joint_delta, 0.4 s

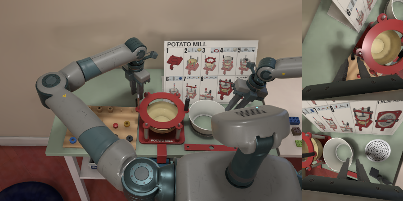R joints 117 37 -125 118 -71 48 -113, 528 -114 109, 0 31 -95, 1 -95 -31, 26. L joints 95 50 -94 104 93 -89 5, 599 292 113, 0 0 -100, -75 -66 0, 34. Torso joints 614. Base. Camera -299 214 1131, 65 1 -76, 3 -100 1

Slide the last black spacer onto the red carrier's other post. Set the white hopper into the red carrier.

L493501498501492507501500 B500500500
